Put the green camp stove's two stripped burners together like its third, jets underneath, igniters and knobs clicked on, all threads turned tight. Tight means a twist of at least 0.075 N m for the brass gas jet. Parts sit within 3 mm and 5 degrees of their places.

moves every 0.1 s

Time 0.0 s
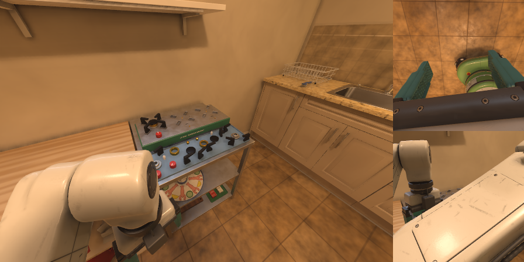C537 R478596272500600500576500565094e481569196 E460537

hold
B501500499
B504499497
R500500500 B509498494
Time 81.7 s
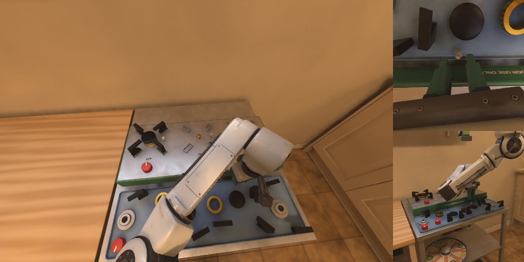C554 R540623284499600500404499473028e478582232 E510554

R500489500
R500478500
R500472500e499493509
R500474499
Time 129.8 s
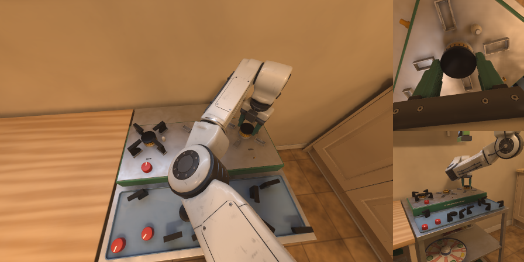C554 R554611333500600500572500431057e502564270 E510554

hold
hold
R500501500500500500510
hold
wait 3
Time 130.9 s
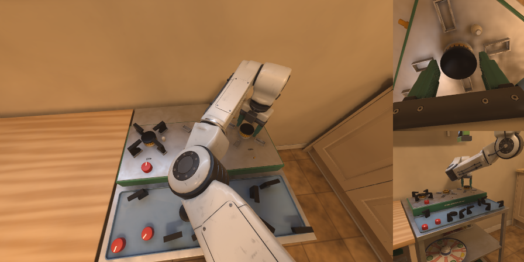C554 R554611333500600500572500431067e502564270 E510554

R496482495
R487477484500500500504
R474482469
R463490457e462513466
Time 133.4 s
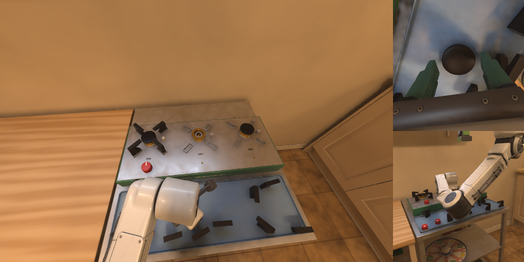C554 R493631260500600500572500431071e470582181 E510554

R500507500
R500504500
hold
hold
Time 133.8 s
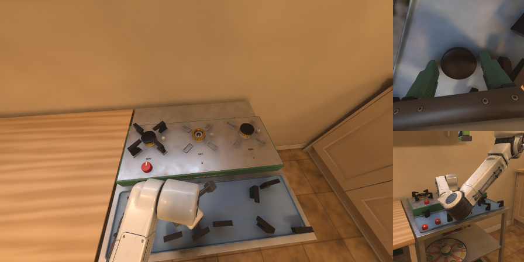C554 R493633260500600500572500430071e471583180 E510554

R500499500500500500478
hold
hold
hold
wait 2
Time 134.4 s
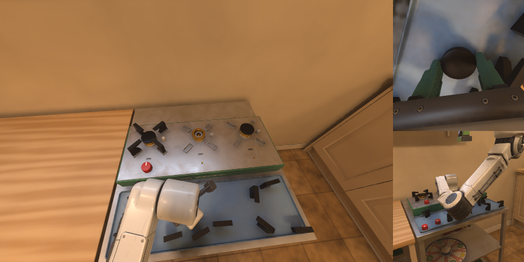C554 R493633260500600500572500430057e471583180 E510554

hold
hold
R500500500500500500492
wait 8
R500501500
hold
hold
R501484507
R502468517
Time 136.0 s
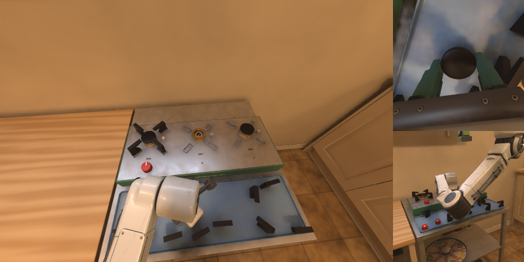C554 R493629262500600500572500431056e470582182 E510554

R505460531
R507462543
R508466552
R509471556
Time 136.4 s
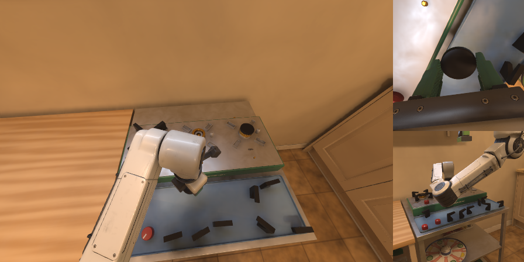C554 R496614281500600499572499430056e465576203 E510554

R510476558
R509480559
R509483560
R509486560e516481555
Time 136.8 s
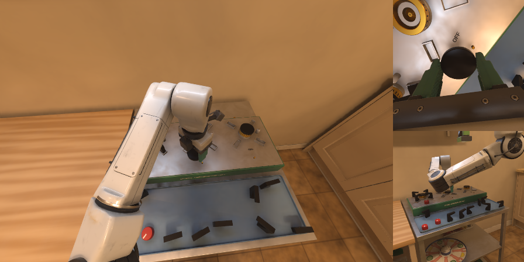C554 R500605306501600499572499430056e467567229 E510554

R509491559e520483551
R508497555e523487546
R505505541e520494533
R502512525e515504517
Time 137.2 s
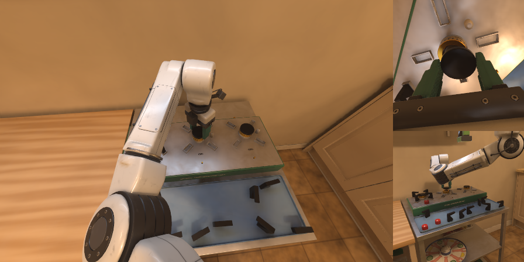C554 R503606326500600499572499430056e476561249 E510554

R499510511501500501500e508506506
hold
hold
hold
hold
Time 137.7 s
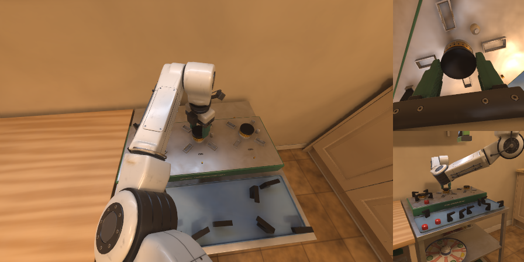C554 R503608328500600500572500430056e478563250 E510554

R500501500
R500503500
R500506499
R500508499
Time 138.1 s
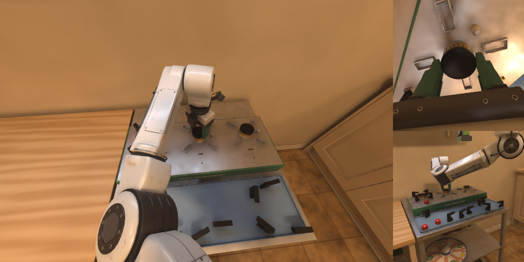C554 R503610328500600500572500430056e478563250 E510554

hold
R500502500
R500500500
hold
R500501500500500500510
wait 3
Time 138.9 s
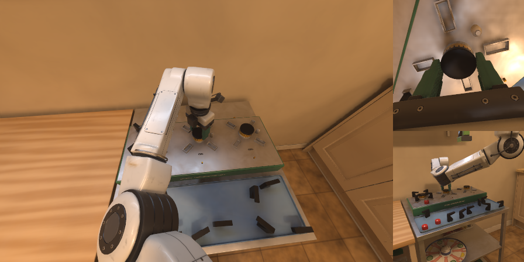C554 R503611328500600500572500430056e478564250 E510554

hold
hold
R500498499
R500490495
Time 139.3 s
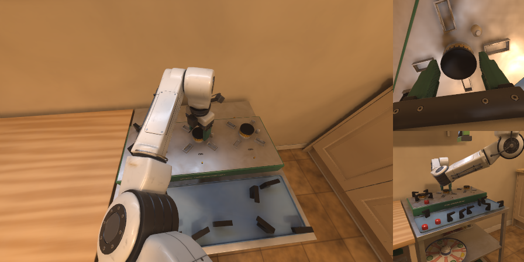C554 R503611328500600500572500430066e478564250 E510554

R499483487500501500461
R498483469500503500500
R498489451500505500500
R498495441500506500500e481518454
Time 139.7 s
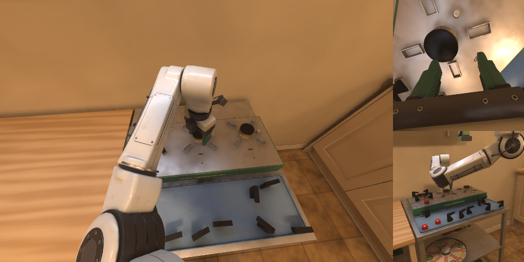C554 R502605316499600501569501428057e472565241 E510554

R499499437499508499500e484520451
R499502436499509499500e487519449
R498504435499509500500
R498506436499509500500
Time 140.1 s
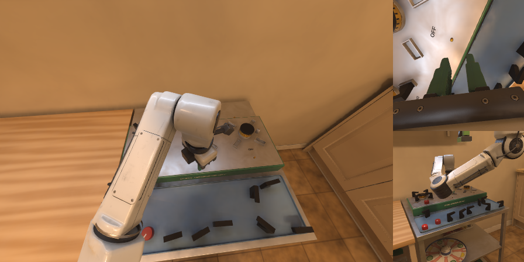C554 R502605289500600501560501420027e466573219 E510554

R498508436499509500500
R499511437499509499500
R499513437499509499500e506512435
R498516439499508500500
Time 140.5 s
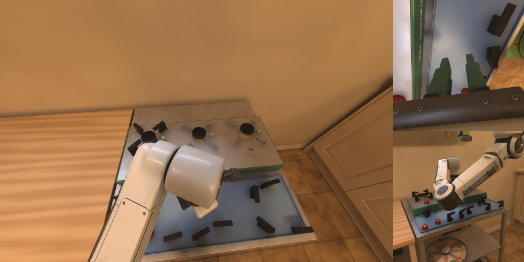C554 R501610263500600501549501413027e466578192 E510554

R498520444499507500500
R499522458
R500521474499502500500
R500514488
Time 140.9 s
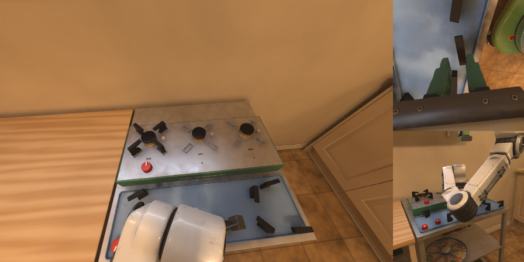C554 R501618245500600500543500410027e472580170 E510554

hold
hold
hold
R500510499
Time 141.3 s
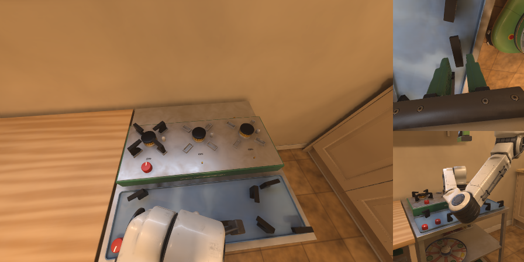C554 R501620244500600500543500410027e472580168 E510554

R499520499
R499520500
R500515500
R501508500
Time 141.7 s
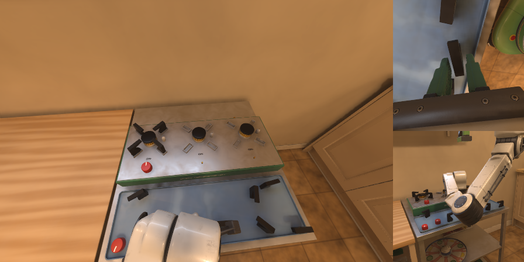C554 R500627243500600500543500410027e475582166 E510554

hold
hold
R500500500500500500473
hold
hold
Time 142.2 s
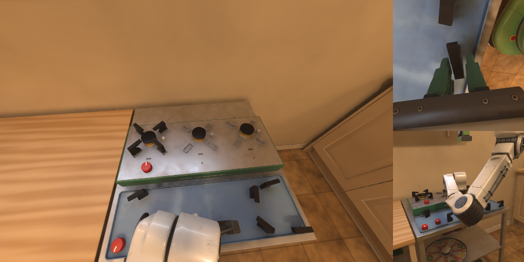C554 R501628243500600500543500410022e475582166 E510554

R500499500
hold
hold
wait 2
R499486510500499500500
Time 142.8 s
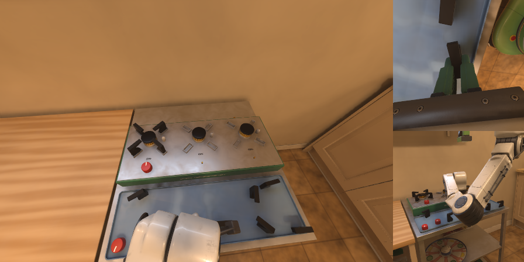C554 R501628243500600500543500410014e475582166 E510554

R497473522500497500500
R495468537500493500500
R494470548501490500500
R493473555501489500500
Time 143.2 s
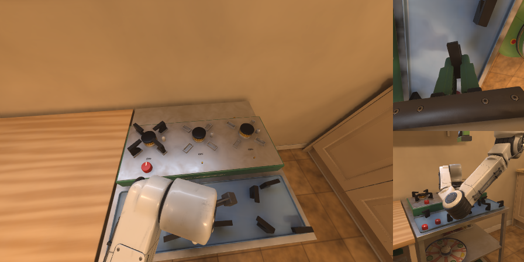C554 R499616258500600500551500414014e469582184 E510554

R492477557501488500500
R492480558500487500500
R492483559500487500500
R492486560501488501500
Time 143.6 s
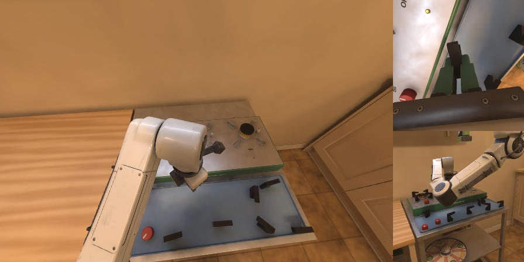C554 R495607282501600499566499425014e466576210 E510554

R492488560501489501500e504484551
R492492559501490500500
R492497555501491500500
R493504540501494501500
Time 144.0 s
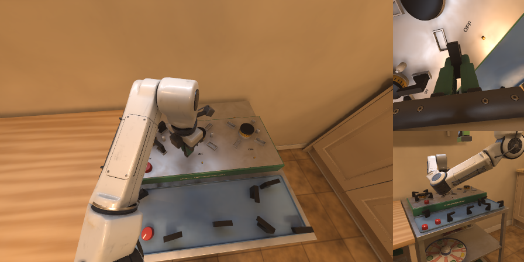C554 R492604307501600499576499435014e469568231 E510554

R495511524
R497509510
R498504503
hold
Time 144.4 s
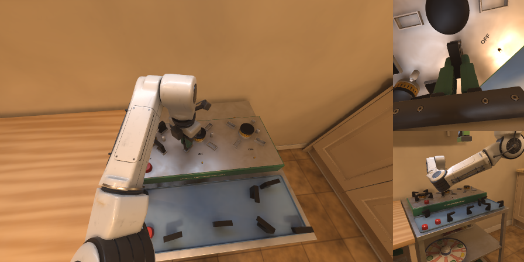C554 R491607313500600500577500437014e470567235 E510554

hold
R500501499
R500503499
R500505500
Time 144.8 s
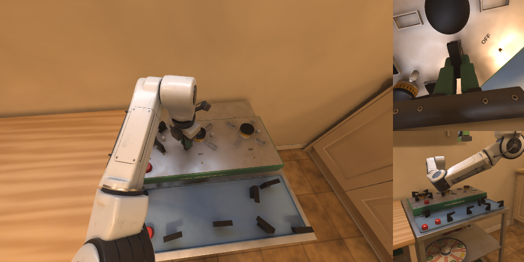C554 R491608313500600500577500437014e470568235 E510554

R499507500
R500507500
R500506499
R500503499
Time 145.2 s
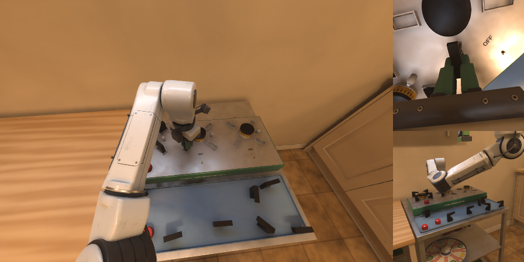C554 R491611313500600500577500437014e471569234 E510554

R500501500
hold
hold
R500501500500500500510
R500501500500500500508
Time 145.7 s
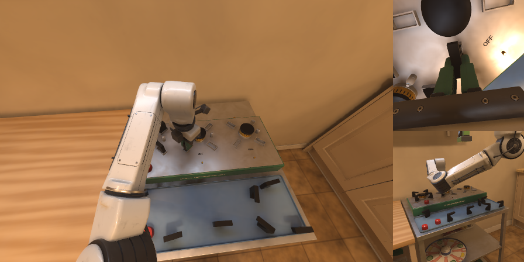C554 R491611313500600500577500437014e471569235 E510554

hold
hold
hold
hold
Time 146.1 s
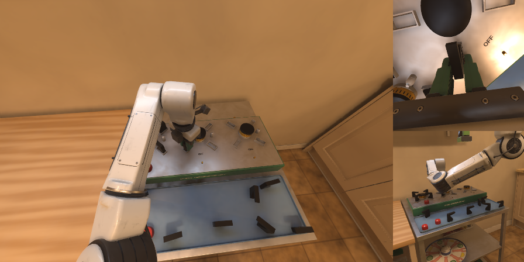C554 R491611313500600500577500437022e471569235 E510554

R500493500
R500481500
R495474495
R487477487500502500500
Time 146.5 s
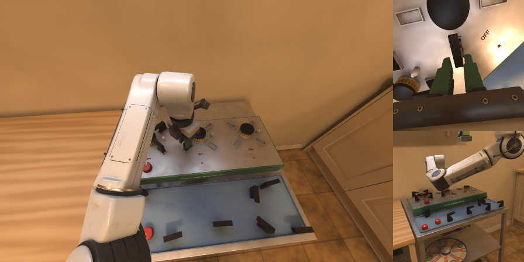C554 R490604312500600500577500436022e469566235 E510554

R476486476500504500503e488498477
R466495466500507500500e486503464
R460503459500509500500e486505455
R458508457500510500500e487504452
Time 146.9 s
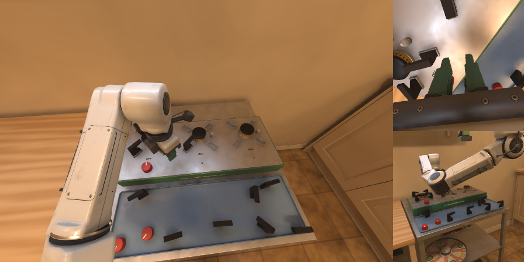C554 R475603297500600501570500428025e464567221 E510554

R458512458500511500500e490504453
R459515459500511500500e494505454
R461519460499510500500e498506457
R463525462499509500500
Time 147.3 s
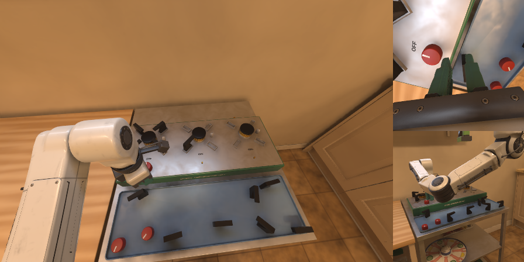C554 R458610280500600500558500419025e461569201 E510554

R470527470500507500500
R480526481500504501500
R490519491
R497509496
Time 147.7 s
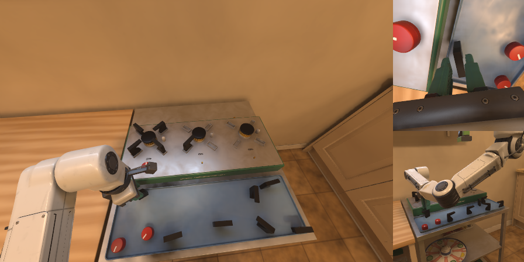C554 R450620273500600500554500416025e462572191 E510554

R500501499500500500500
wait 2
R500500500
R500502500
R500510500
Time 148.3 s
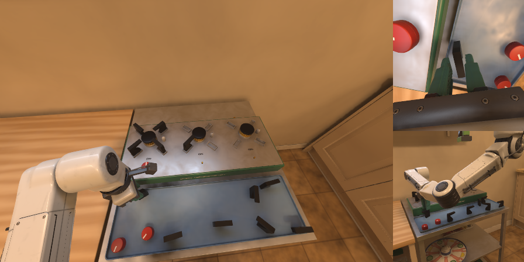C554 R450620273500600500554500416025e463572191 E510554

R500519500
R500519500
R500514500
R500508500
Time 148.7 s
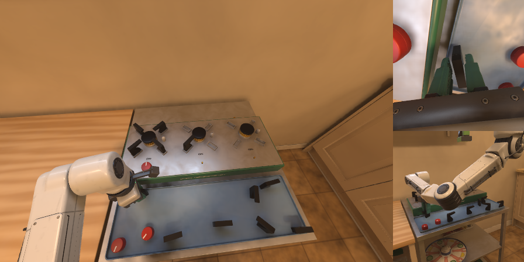C554 R450627273500600500554500416025e464575191 E510554

R500503500500501500500
hold
R500499500500500500475
hold
hold
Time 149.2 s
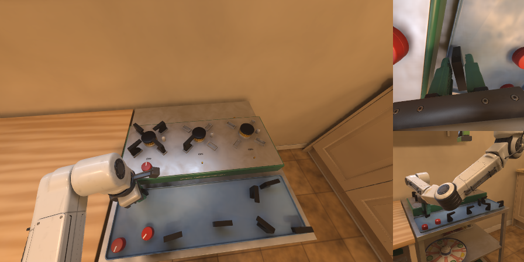C554 R450628273500600500553500415025e464575191 E510554

hold
hold
hold
hold
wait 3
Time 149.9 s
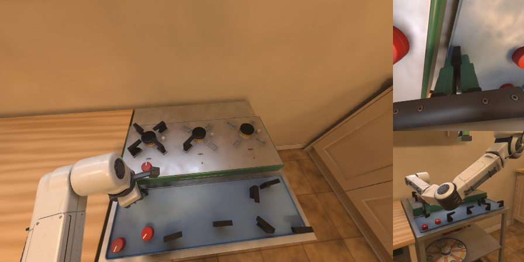C554 R450628273500600500553500415014e464575191 E510554

R500485500
R502468502
R508454509500498500500e491484510
R517450518500497500500
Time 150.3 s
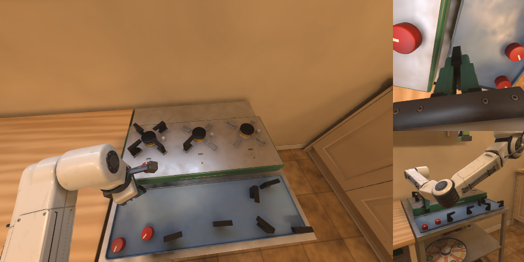C554 R452617274500600500554500416014e462571193 E510554

R526453527500496500500
R531460534500495500500
R536469539500494500500
R539476541500494500500
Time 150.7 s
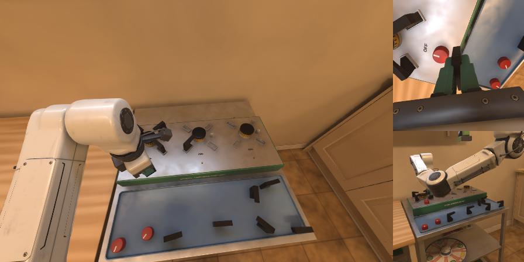C554 R464599288500600500560500420014e459563208 E510554

R540481542500493500500e508493549
R541485543500493499500e513495550
R541490544500494500500e517496550
R541493545500494500500e521497549
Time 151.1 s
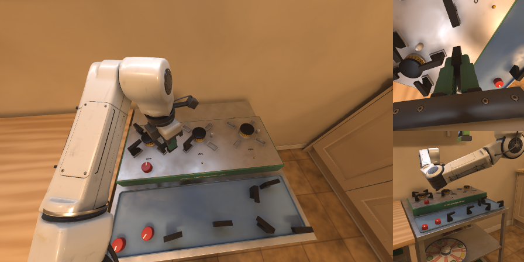C554 R481593306500600500568500426014e464560230 E510554

R542497545501494500500e525499548
R542499545501494500500e529500546
R542504545501494500500e532500544
R541509544500494500500e534499541
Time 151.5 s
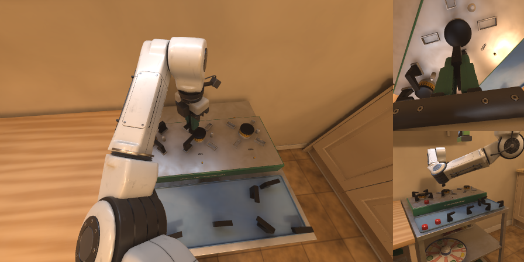C554 R499593326500600500574500433014e476560250 E510554

R538518541500495500500e534500536
R533525536501497500500e532502529
R521529524501498501500
R510528511
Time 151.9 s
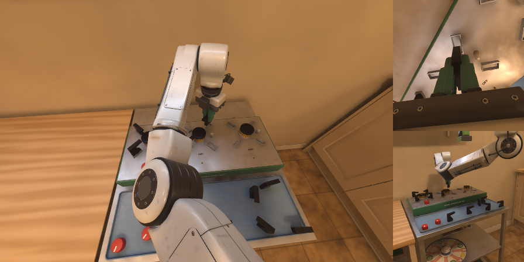C554 R513603340500600499578500437014e489560263 E510554

R502518503
hold
hold
hold
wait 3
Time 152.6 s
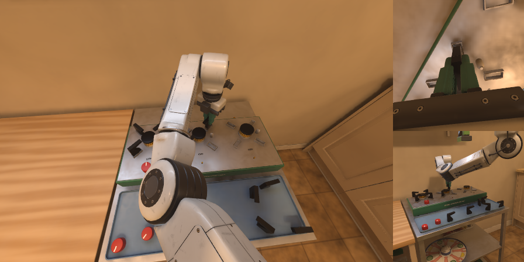C554 R514607341500600500578500437014e490562263 E510554

R499499499
hold
hold
hold
R501501500
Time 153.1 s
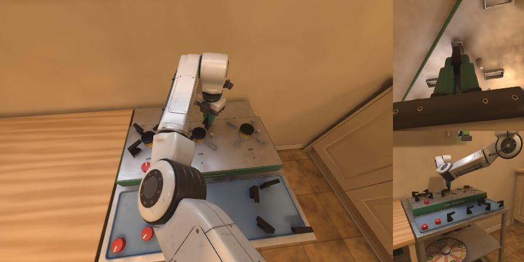C554 R513607341500600500578500437014e490562263 E510554

R501503500
R501505500
R500506500
R500507500
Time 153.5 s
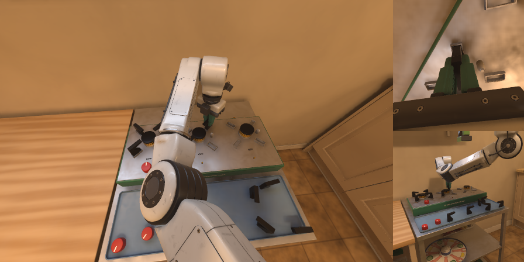C554 R514610341500600500578500437014e490563262 E510554

R500507500
R501504500
hold
hold
R500501500500500499510
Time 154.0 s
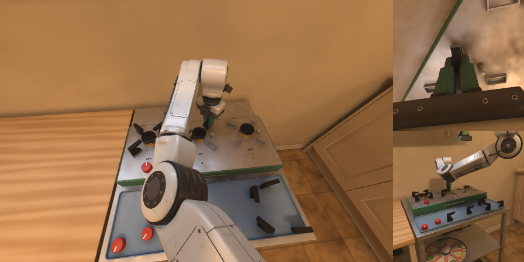C554 R514611341500600500578500437014e491564262 E510554

R500501500500500499508
R500501499500500500500
hold
hold
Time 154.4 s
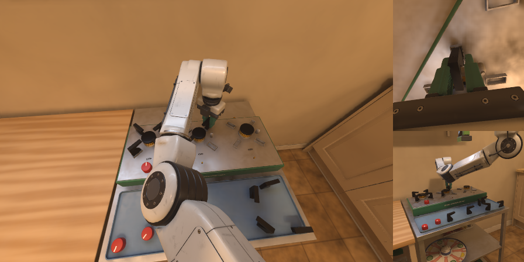C554 R514612341500600500578500437024e491564262 E510554

hold
R500494500
R500482500
R503475494
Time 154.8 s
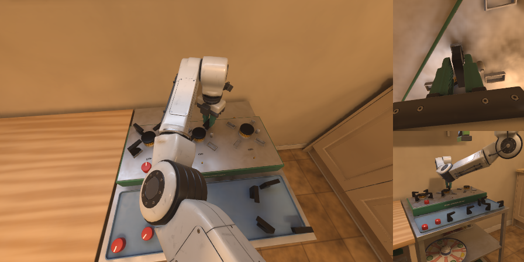C554 R514608341500600500578500437022e490563262 E510554

R509479483500498500500
R518488470500495499505
R527496457500492499500e494526479
R531503449499489500500e497533476
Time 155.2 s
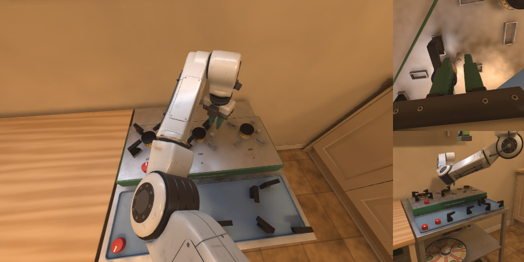C554 R521603329501600501582500442024e487567257 E510554

R532507446499487500500e495526476
R532509446499486500500e493519477
R532511446499486500500e492514479
R532514446499486500500e491510481
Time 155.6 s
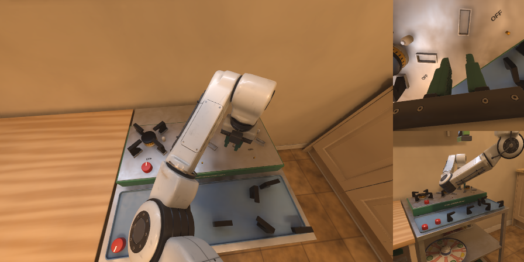C554 R534606307500600501591500459027e484576247 E510554

R531515447499486500500e491505484
R531517448499487499500e494507486
R531520449499488499500e497509487
R527521456499491499500e502513488
